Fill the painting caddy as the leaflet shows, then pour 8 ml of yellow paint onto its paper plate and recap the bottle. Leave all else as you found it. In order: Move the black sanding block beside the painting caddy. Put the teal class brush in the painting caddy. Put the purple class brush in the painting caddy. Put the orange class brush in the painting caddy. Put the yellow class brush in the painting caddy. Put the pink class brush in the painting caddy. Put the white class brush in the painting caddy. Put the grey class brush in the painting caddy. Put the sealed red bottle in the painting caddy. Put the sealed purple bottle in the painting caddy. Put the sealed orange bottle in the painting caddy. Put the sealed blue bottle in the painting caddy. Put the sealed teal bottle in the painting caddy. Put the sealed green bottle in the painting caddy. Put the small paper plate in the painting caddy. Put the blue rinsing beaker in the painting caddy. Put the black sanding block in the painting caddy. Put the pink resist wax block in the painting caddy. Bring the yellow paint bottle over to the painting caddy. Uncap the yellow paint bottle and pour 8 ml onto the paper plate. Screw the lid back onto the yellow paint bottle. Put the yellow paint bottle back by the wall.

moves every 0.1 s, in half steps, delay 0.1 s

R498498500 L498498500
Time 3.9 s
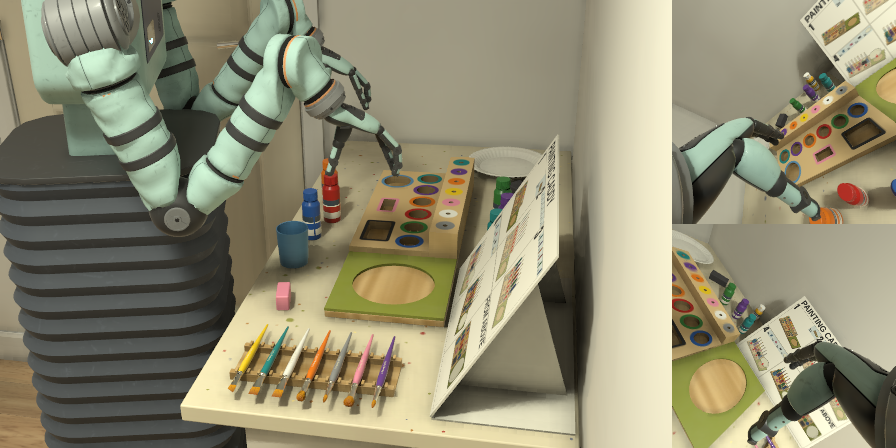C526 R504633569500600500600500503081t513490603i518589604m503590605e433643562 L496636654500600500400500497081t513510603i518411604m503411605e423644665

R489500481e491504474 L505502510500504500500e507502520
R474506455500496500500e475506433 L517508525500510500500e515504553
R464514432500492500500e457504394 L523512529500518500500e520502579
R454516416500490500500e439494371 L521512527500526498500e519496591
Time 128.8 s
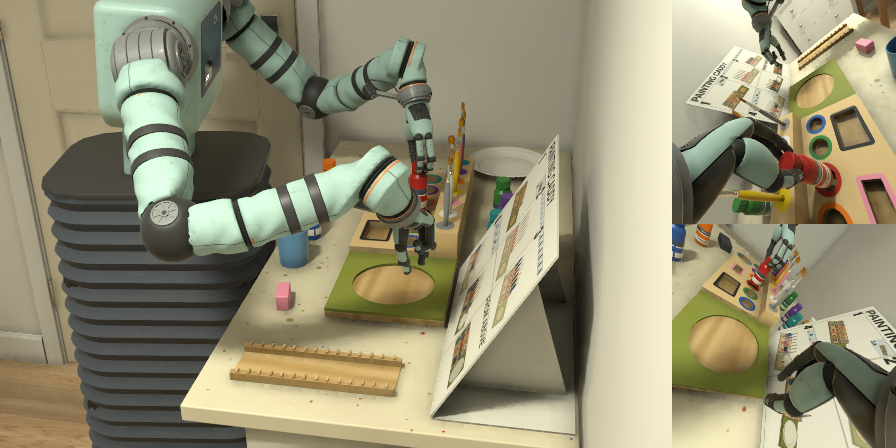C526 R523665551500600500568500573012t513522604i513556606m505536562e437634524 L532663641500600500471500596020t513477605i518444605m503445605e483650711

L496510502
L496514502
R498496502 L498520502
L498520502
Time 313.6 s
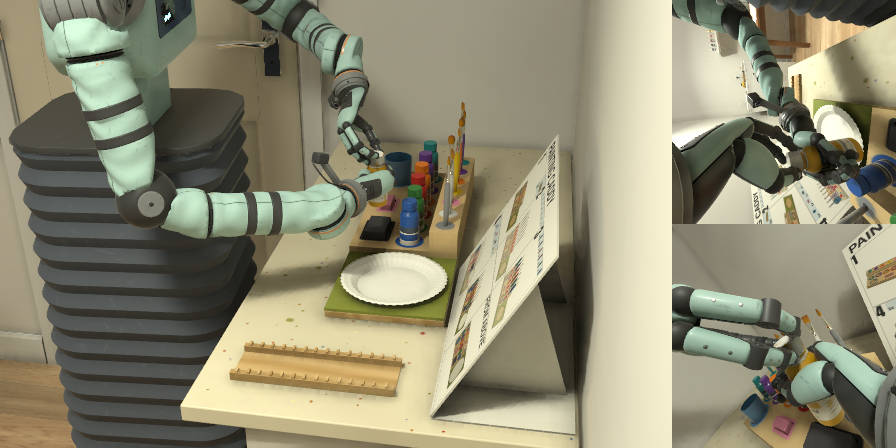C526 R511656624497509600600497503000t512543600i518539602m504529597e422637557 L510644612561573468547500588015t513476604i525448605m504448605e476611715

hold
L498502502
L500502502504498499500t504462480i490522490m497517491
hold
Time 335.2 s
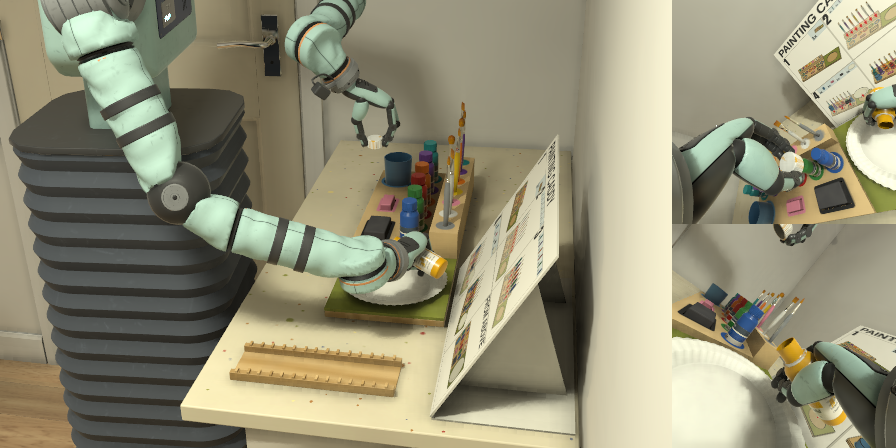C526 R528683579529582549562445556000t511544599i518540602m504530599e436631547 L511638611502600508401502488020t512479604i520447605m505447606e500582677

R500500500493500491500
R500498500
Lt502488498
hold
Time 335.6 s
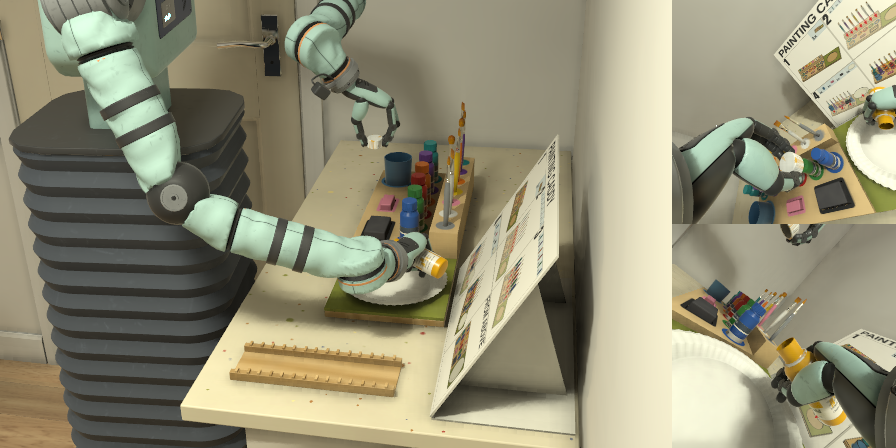C526 R528683579532582547560444557000t511544599i518540602m504530599e436631548 L511638611502600507401502488020t512479604i520447605m505447606e500582677

hold
hold
hold
R498498500495500495500
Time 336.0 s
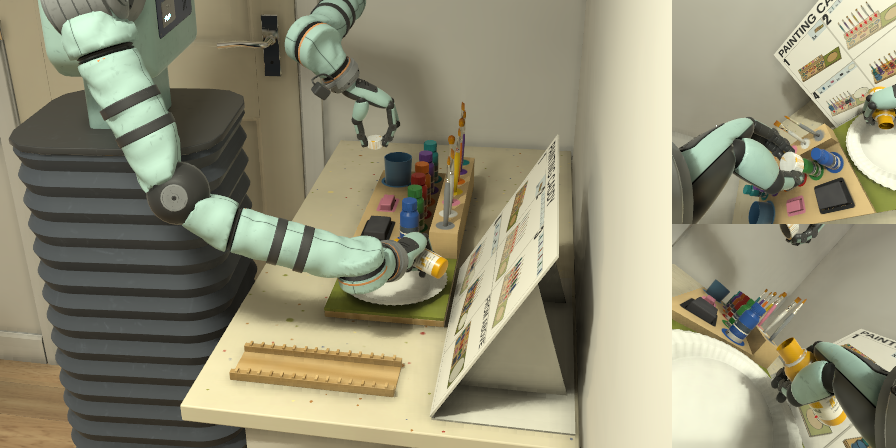C526 R528683579532582547560444557000t511544599i518540602m504530599e436631548 L511638611502600508401502488020t512479605i520447605m505447606e500582677

R500498500493500491500
hold
hold
R498498502500500498500
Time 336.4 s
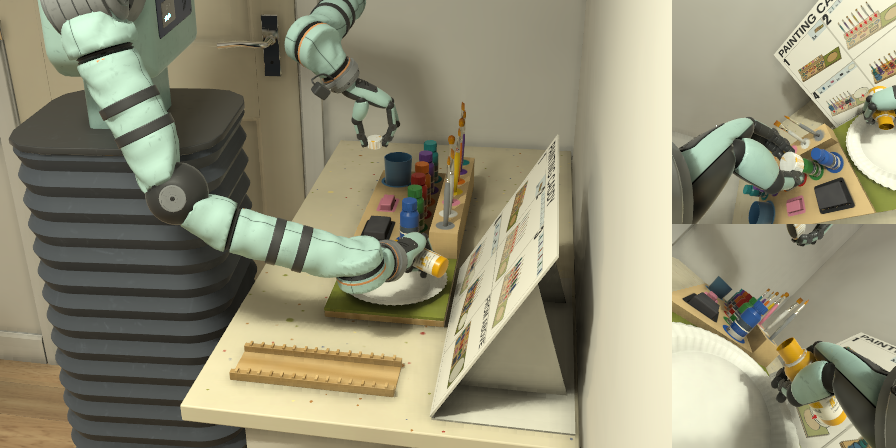C526 R529683578536582544558444559000t511544599i518540602m504530599e435632548 L511638611502600507401502488020t512479605i520447605m505447606e500582677

hold
hold
R498496500496500497500
R498498498493500491500
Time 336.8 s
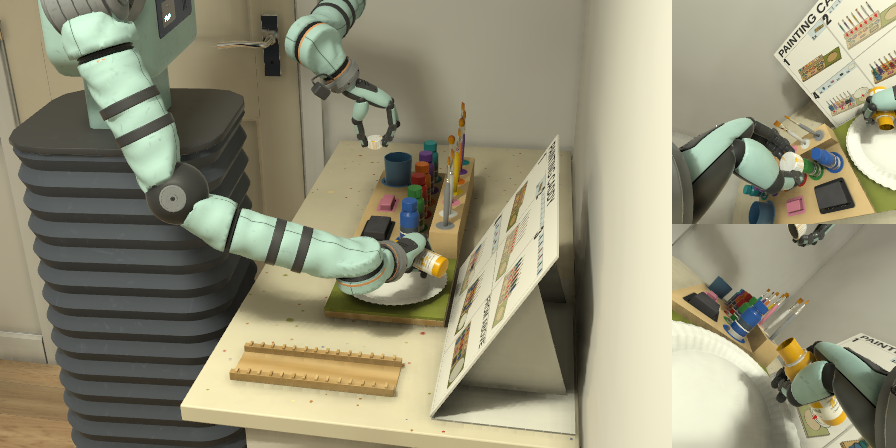C526 R529683579536582544557443559000t511544599i518540602m504530599e435632549 L511638611502600508401502488020t512479605i520447605m505447606e500582677

hold
R500498502498500498500
R500496502
hold
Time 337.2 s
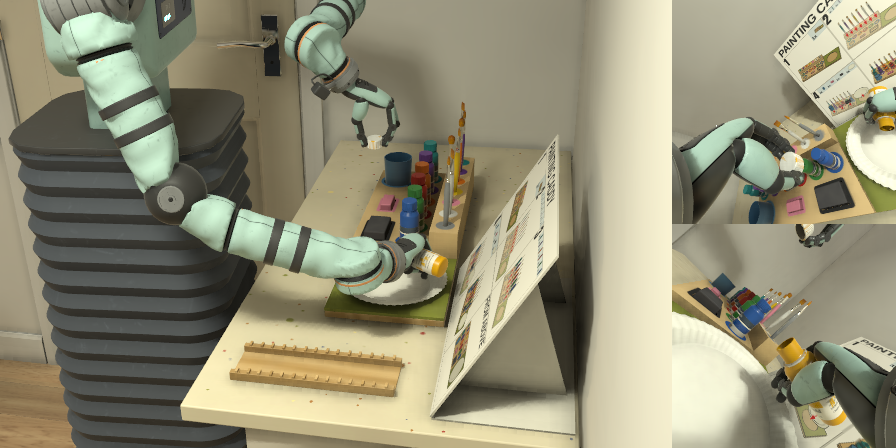C526 R529684578539582541555443561000t511544599i518540602m504530599e435632549 L511638611502600507401502488020t512479605i520447605m505447606e500582677

hold
hold
hold
R498498500495500495500
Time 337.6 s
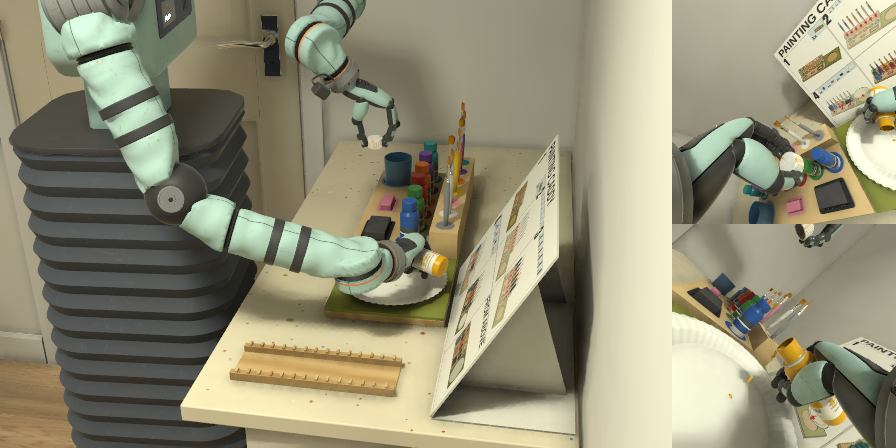C526 R529684578539582541555443561000t511544599i518540602m504530599e435632549 L511638611502600508401502488020t512479605i520447605m505447606e500582677

R500498500493500491500
hold
hold
hold
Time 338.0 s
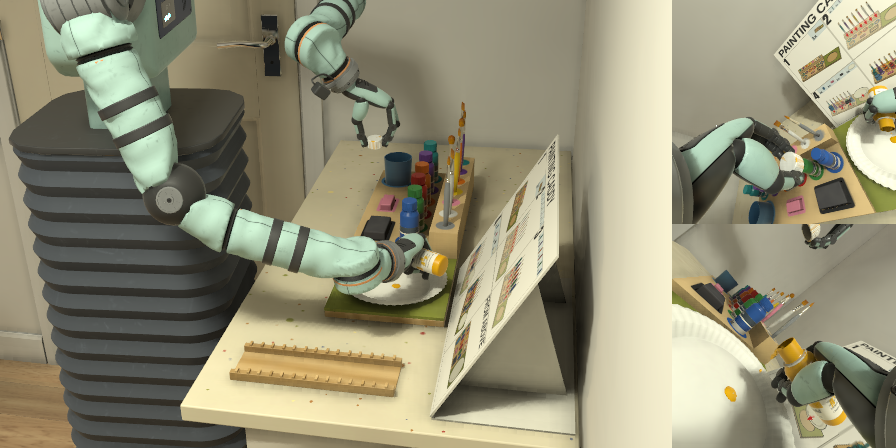C526 R529684578543582539553443563000t511544599i518540602m504530599e434632550 L511638611502600507401502488020t512479605i520447605m505447606e500582677

hold
hold
hold
hold
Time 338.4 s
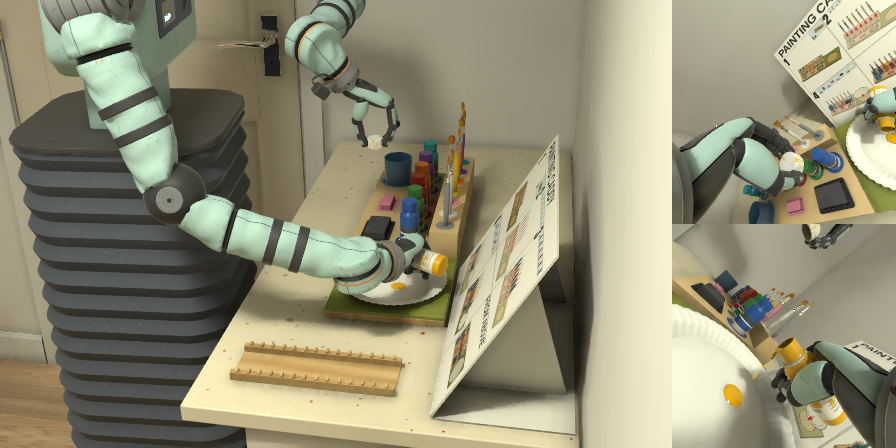C526 R529684578543582539553443563000t511544599i518540602m504530599e434632550 L511638611502600508401502488020t512479605i520447605m505447606e500582677

hold
hold
hold
hold
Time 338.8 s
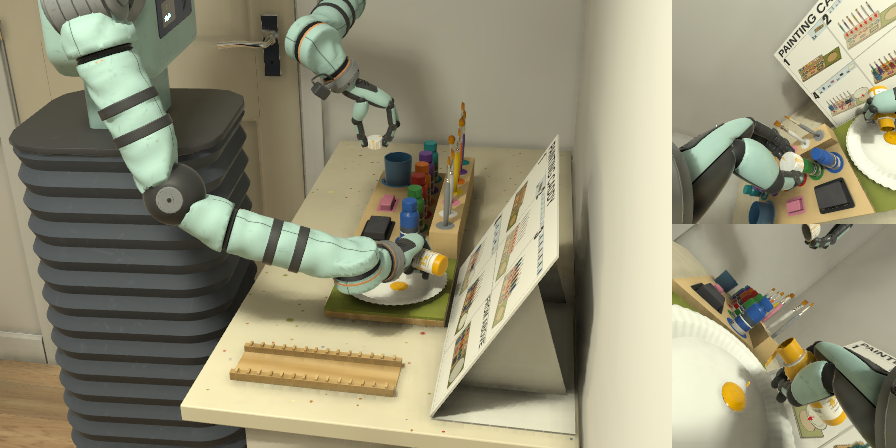C526 R529684578543582539553443563000t511544599i518540602m504530599e434632550 L511638611502600507401502488020t512479605i520447605m505447606e500582677

hold
hold
R498496500498500498500
hold
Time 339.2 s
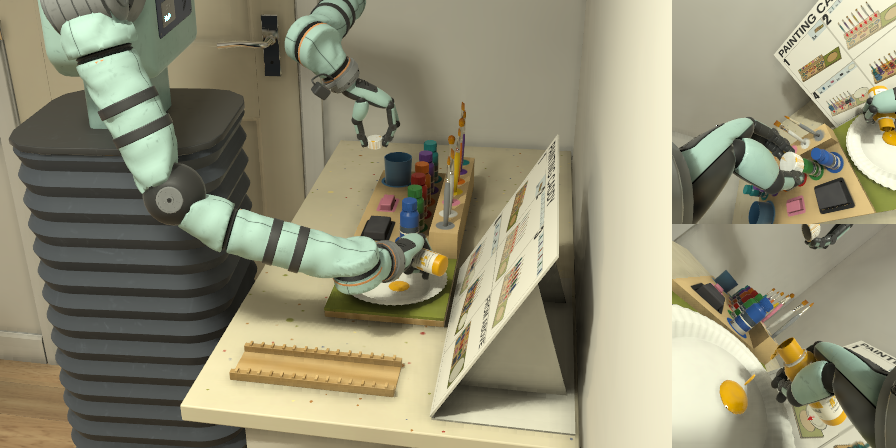C526 R529684578543582539553443563000t511544599i518540602m504530599e434632550 L511638611502600507401502488020t512479605i520447605m505447606e500582677

hold
hold
hold
hold
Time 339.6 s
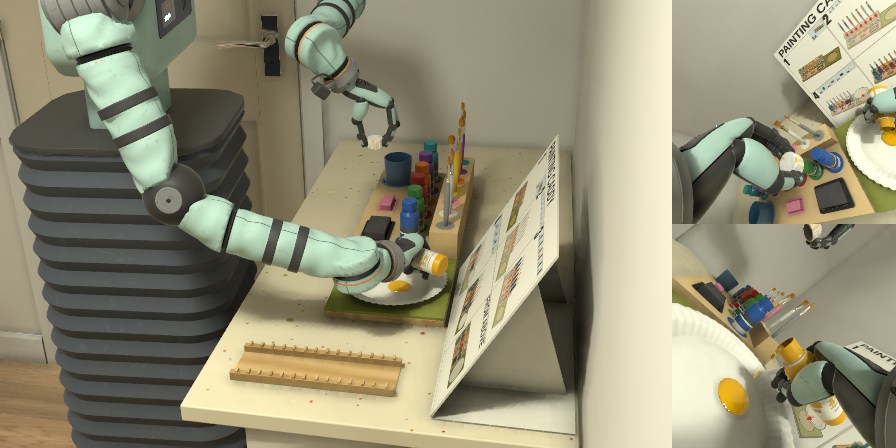C526 R529684578543582538552443563000t511544599i518540602m504530599e434633550 L511638611502600507401502488020t512479605i520447605m505447606e500582677

R498498502
R498498502500500498500
hold
Lt502488497
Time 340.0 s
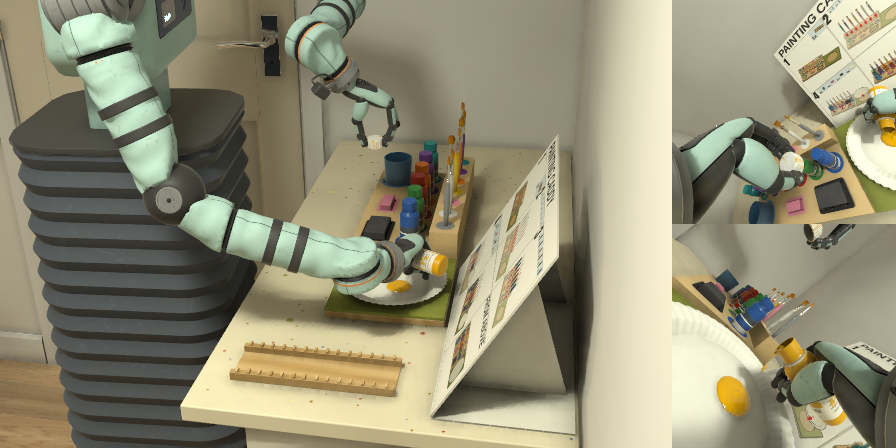C526 R529684578544582538552443563000t511544599i518540602m504530599e434633550 L511638611502600507401502488020t512479605i520447605m505447606e500582677

hold
hold
hold
hold
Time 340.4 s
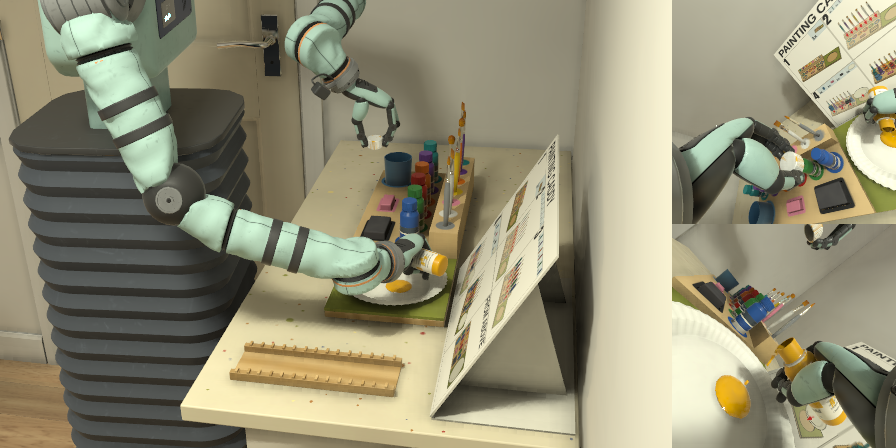C526 R529684578544581538552443563000t511544599i518540602m504530599e434633550 L511638611502600507401502488020t513479605i520447605m505447606e500582677

hold
hold
R498496500
hold
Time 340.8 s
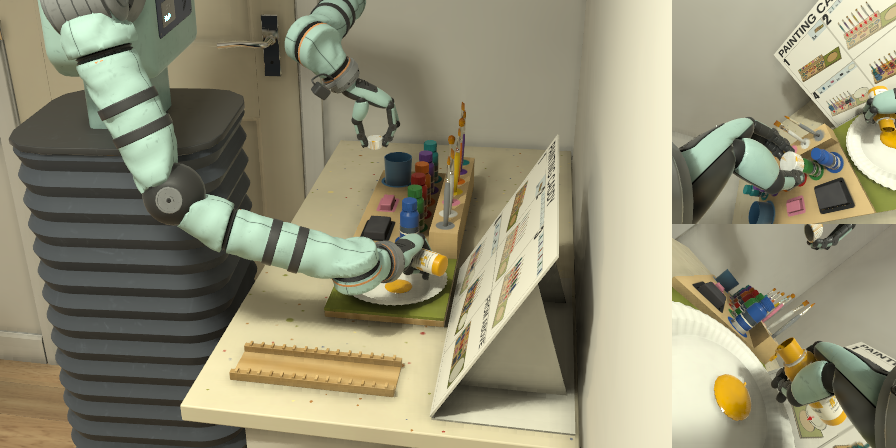C526 R529684578544581538552443563000t511544599i518540602m504530599e434633550 L511638611502600507401502488020t514479605i520446605m505447606e500582677

hold
hold
hold
hold
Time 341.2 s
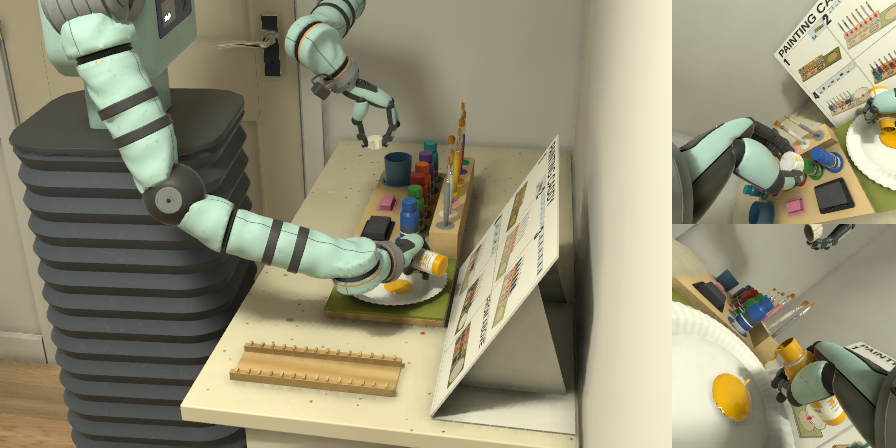C526 R529684578544581538552443563000t511544599i518540602m504530599e434633550 L511638611502600508401502488020t514479605i520446605m505447606e500582677

hold
hold
hold
hold
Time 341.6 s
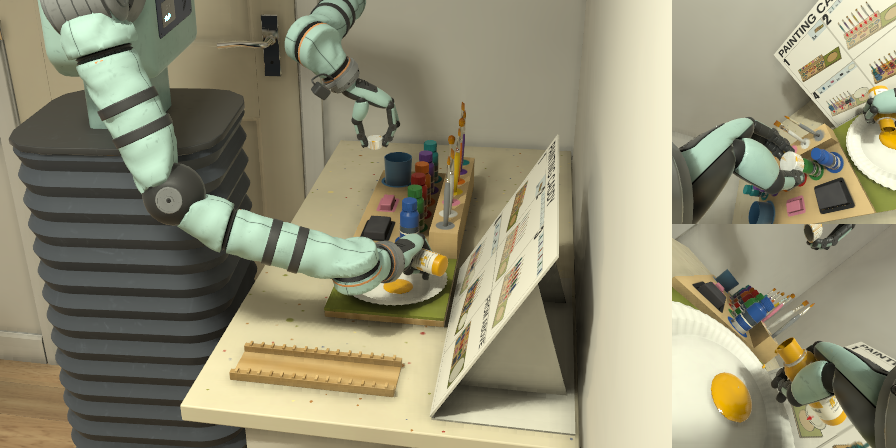C526 R529684578544581538552443563000t511544599i518540602m504530599e434633550 L511638611502600507401502488020t514479605i520446605m505447606e500582677

hold
Lt500488497m500504499
hold
hold
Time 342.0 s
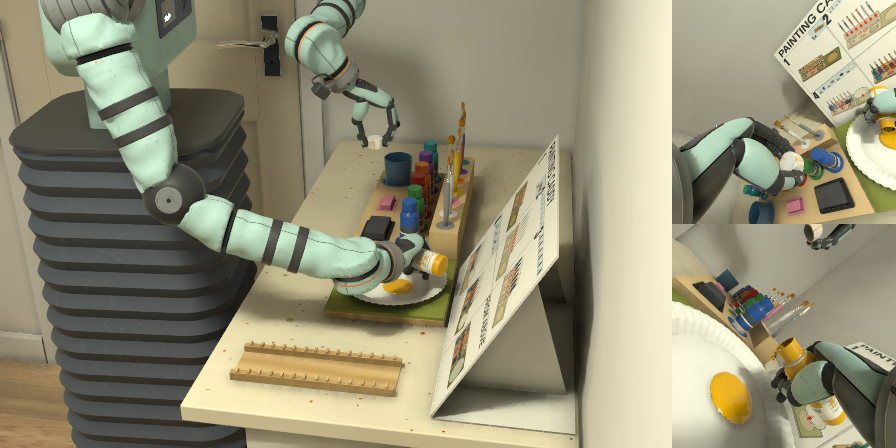C526 R529684578544581538552443563000t511544599i518540602m504530599e434633550 L511638611502600507401502488020t513479605i520446605m505447606e500582677

hold
hold
hold
hold
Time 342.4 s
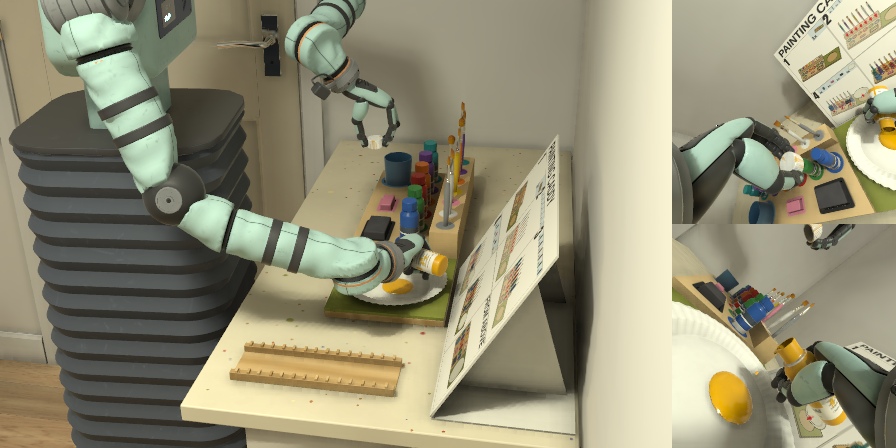C526 R529684578544581538552443563000t511544599i518540602m504530599e434633550 L511638611502600507401502488020t513479605i520446605m505447606e500582677

hold
hold
hold
hold
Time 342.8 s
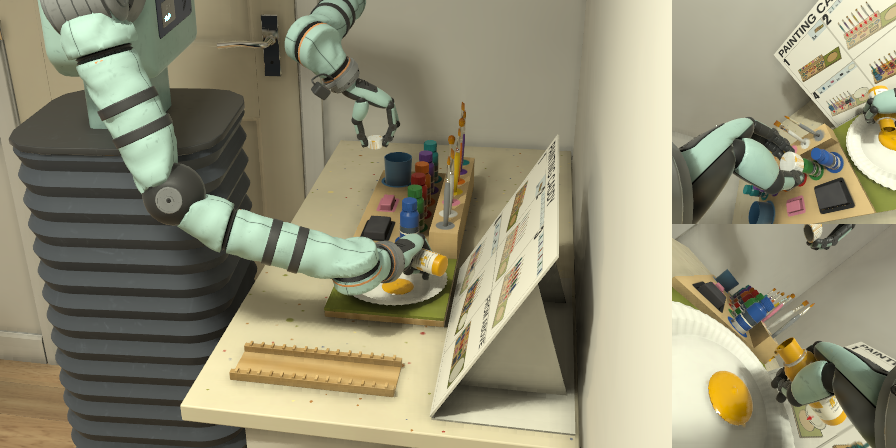C526 R529684578544581538552443563000t511544599i518540602m504530599e434633550 L511638611502600507401502488020t513479605i520446605m505447606e500582677

hold
R496494502505500505500
R497492504510500513500
R495492505515500520500
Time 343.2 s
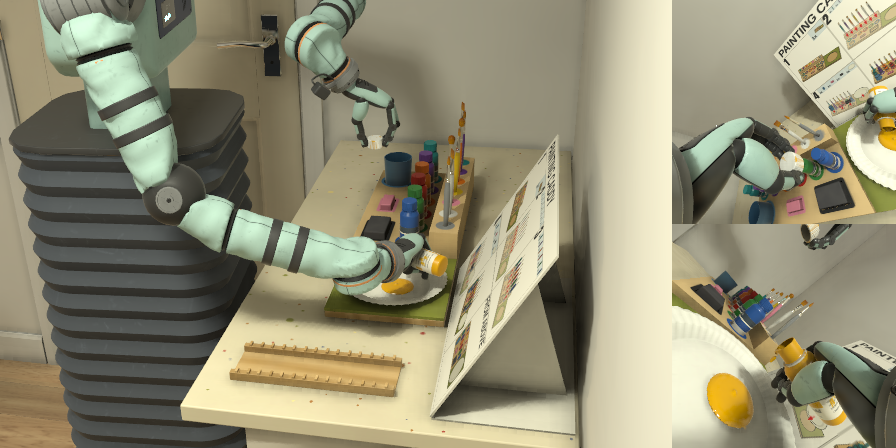C526 R529684578541582540554443562000t511544599i518540602m504530599e434633550 L511638611502600507401502488020t513479605i520446605m505447606e500582677

R494492503517500522500
R494492503514500518500
R494492503510500515500
R496494502505500507500
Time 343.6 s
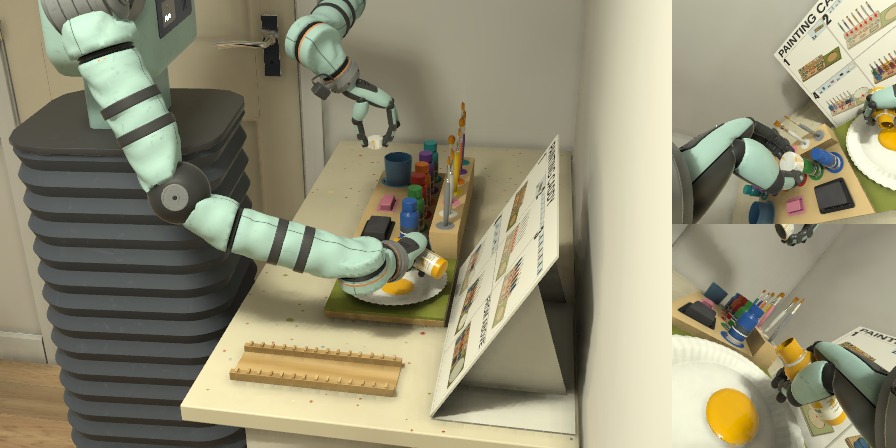C526 R528683579529582550562444555000t511544599i518540602m504530599e436631548 L511638611502600508401502488020t513479605i520446605m505447606e500582677

hold
hold
hold
hold
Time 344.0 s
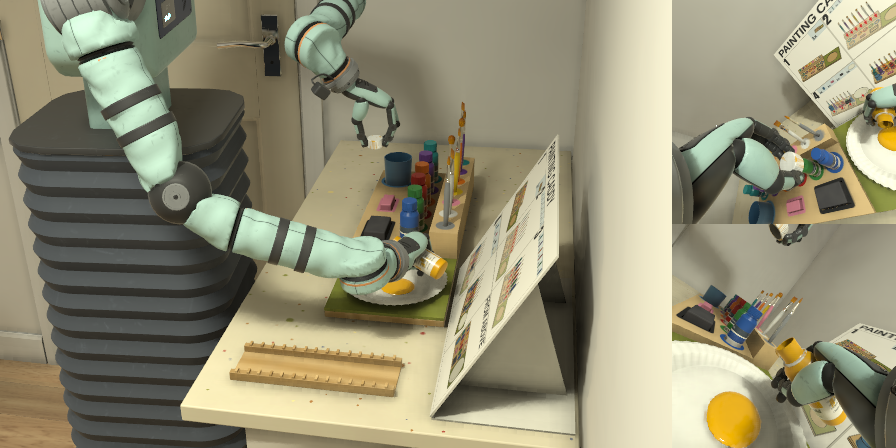C526 R528683579527582551563445554000t511544599i518540602m504530599e437631547 L511638611502600507401502488020t513479605i520446605m505447606e500582677

hold
hold
hold
R497494504505500509500 L499492506492500501500
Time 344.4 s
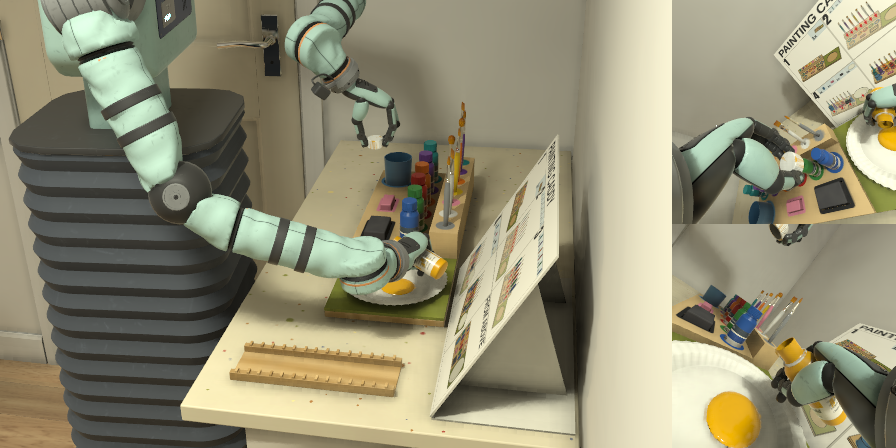C526 R528683579527582551563445554000t511544599i518540602m504530599e437631547 L511638611502600508401502488020t513479605i520446605m505447606e500582677

R493490505512500517500 L500488512488500504500
R491486507517500522500 L499492510492500503500
R489486509519500526500e514488486
R489486507522500527500e516488486
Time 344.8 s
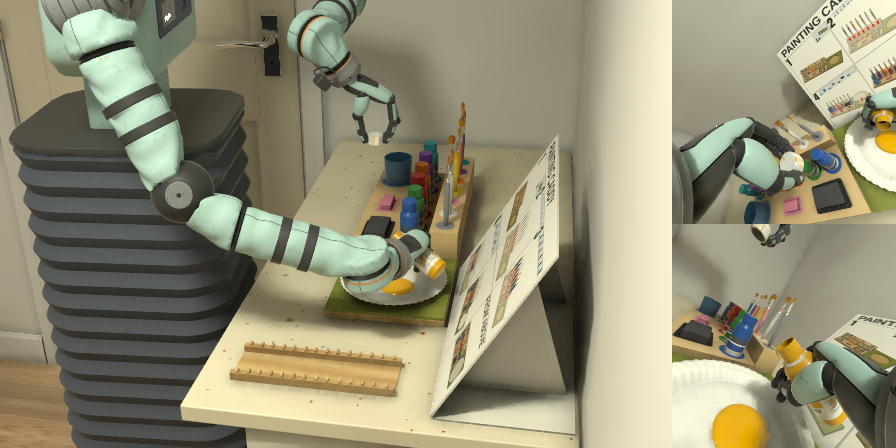C526 R526681581516579559571449549000t511544599i518540602m504530599e438630546 L512637612500600502401500488020t513479605i520446605m505447606e500582681

R491486505522500527500
R489486507522500527500
R489486511522500527500
R487482524521504525500
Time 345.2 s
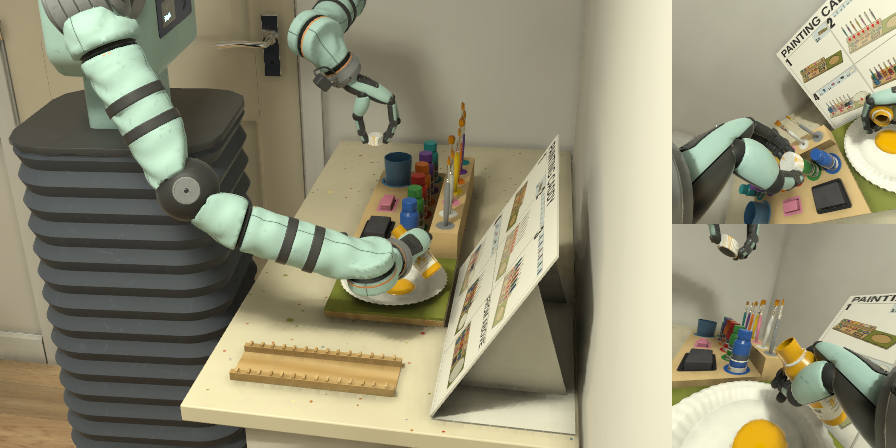C526 R524678582501570572581457541000t511544599i518540602m504530599e440628544 L512637612500600502401500488020t513479605i520446605m505447606e500582681

R483476539523508525500
R482474549523510523500
R481474553523510523500
R481472555525510523500
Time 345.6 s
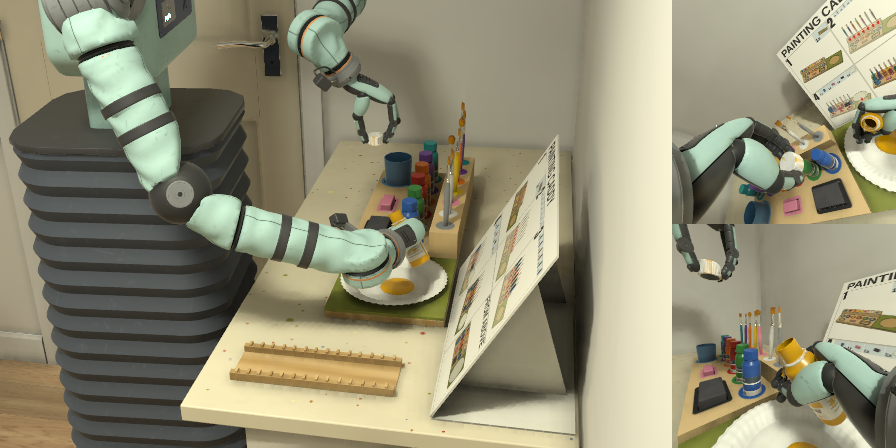C526 R520673591493555583590467529000t511544599i518540602m504530599e437630545 L512637612500600502401500488020t513479605i520446605m505447606e500582681

R481472555525512523500
R481474555523512523500
R481474555523510523500
R481474555523510523500
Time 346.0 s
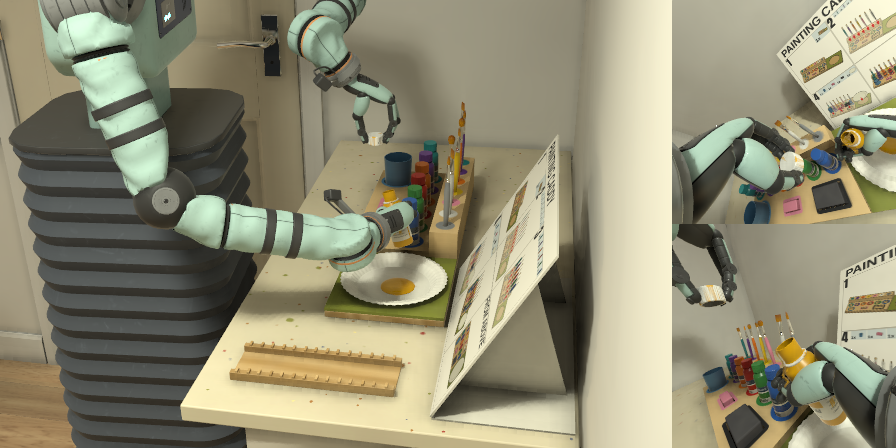C526 R517667604492538592597480516000t511544599i518540602m504530599e431633548 L512637612500600502401500488020t513479605i520446605m505447606e500582681

R481474555523512521500
R479474557523512521500
R479472557523510519500
R482464549514506512500e490502497
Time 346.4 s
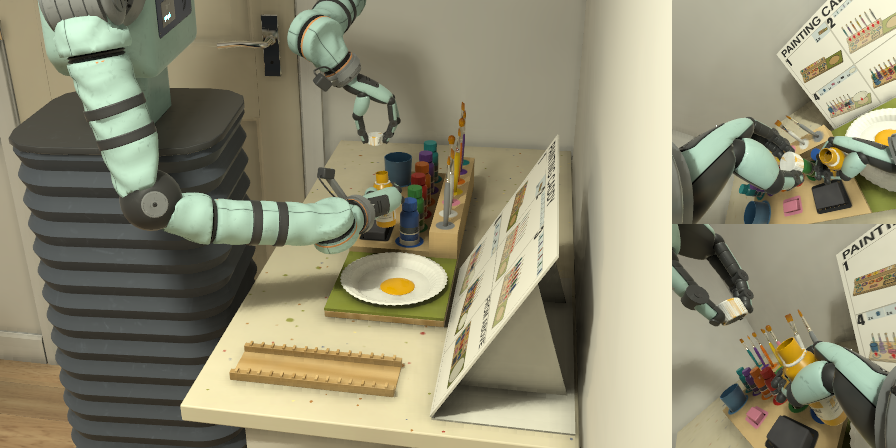C526 R513662616496520598600496505000t511544599i518540602m504530599e425636552 L512637612500600502401500488020t513479605i520446605m505447606e500582681

R487462538e503496473
R491476521e506496481 Lt500488497i500506498m500505498
R497490506e503498496
Re502498500
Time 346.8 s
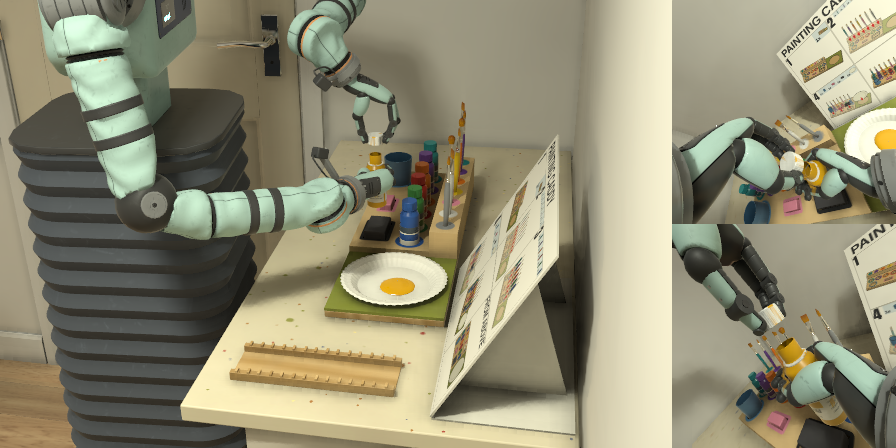C526 R511656623497516599600499503000t511544599i518540602m504530599e423636550 L512637612500600502401500488020t513479604i520446605m505447606e500582681

hold
hold
hold
Lt501487497m500506498
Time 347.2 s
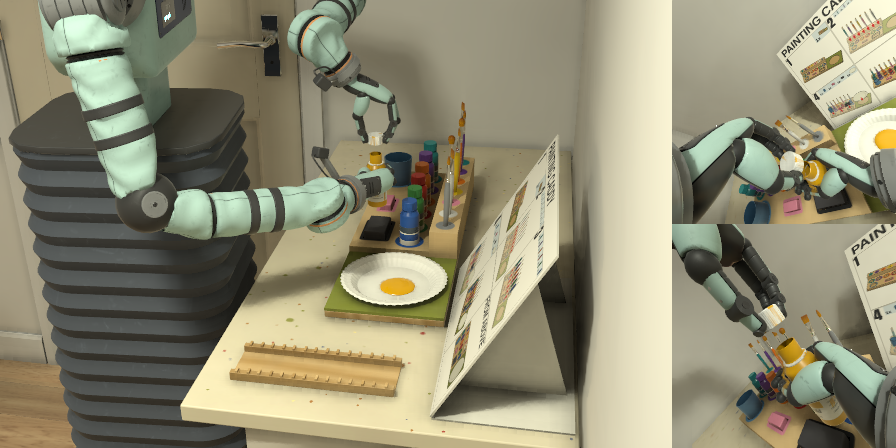C526 R511656623497516599600499504000t511544599i518540602m504530599e424636550 L512637612500600502401500488020t512479604i521447605m505447606e500582681

R500498498 Li498506498
Lt502487496i498507498
Lt502486496
hold
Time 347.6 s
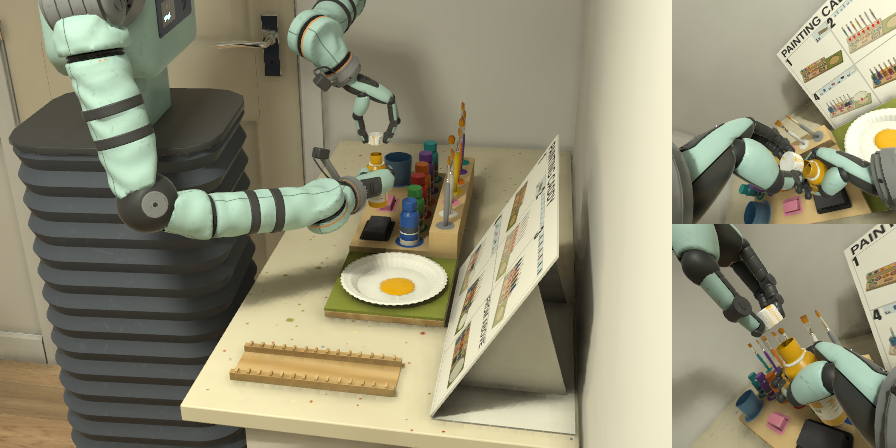C526 R511656623497516599600499504000t511544599i518540602m504530599e424636550 L512637612500600502401500488020t513479604i520446605m505447606e500582681

hold
hold
Le493526505
Le475566509
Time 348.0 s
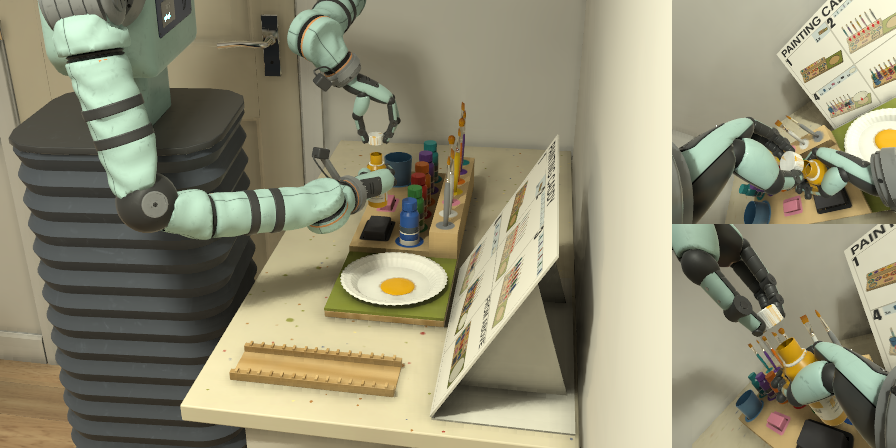C526 R511656623497516599600499504000t511544599i518540602m504530599e424636550 L512636612500600502401500488020t513479604i520446605m505447606e500582681

Lt501486496m500507497e461590509
Lt501484496i498509498m500508497e452596502
Lt501484495i498509497e445596493
L498498500500500498500e438590486
